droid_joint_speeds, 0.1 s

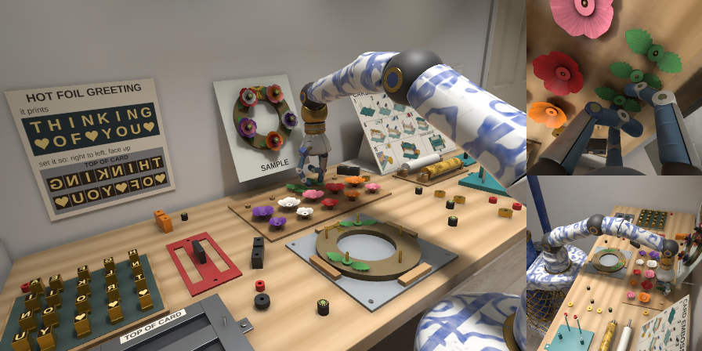R joints 7 52 0 51 -1 77 -7, 665 -78 24, -1 0 -100, 100 0 -1, 36, tips 0 29 102, 21 12 147, -22 12 147. Torso joints 428. Base. Camera 6 460 344, 83 -45 -32, -50 -86 -9

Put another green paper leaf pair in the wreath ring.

[0.00, 0.00, 0.00, 0.00, 0.00, 0.00, 0.00, 0.77, 0.000, 0.000, 0.000, -0.029, -0.015, 0.013, 0.034, -0.019, 0.012, 0.000, 0.000, 0.000, 0.00]
